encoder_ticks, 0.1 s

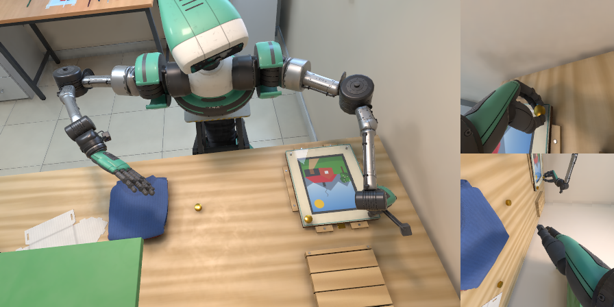R joints 110 103 -80 133 -75 41 110, 497 -293 190, 76 -12 -64, 17 99 2, 30, tips 55 104 74, 27 144 97, 5 153 102, -18 145 97, -40 123 85. L joints 120 54 -116 71 77 -106 134, 554 493 40, -1 1 -100, 53 -85 -1, 16, tips 15 -29 124, 24 -59 125, 5 -60 125, -10 -43 56, -22 -42 51. Torso joints 134. Base. Camera 888 55 922, -57 -1 -82, 7 100 -6
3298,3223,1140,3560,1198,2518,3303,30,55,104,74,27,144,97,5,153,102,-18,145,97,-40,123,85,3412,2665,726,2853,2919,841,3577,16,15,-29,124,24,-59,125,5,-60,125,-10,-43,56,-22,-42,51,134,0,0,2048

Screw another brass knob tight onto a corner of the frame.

3297,3223,1139,3560,1198,2518,3302,30,55,104,74,27,144,97,5,153,102,-17,144,98,-40,123,85,3412,2667,727,2859,2918,841,3581,1,17,-49,118,21,-47,121,5,-52,121,-10,-43,56,-21,-41,52,134,0,0,2048
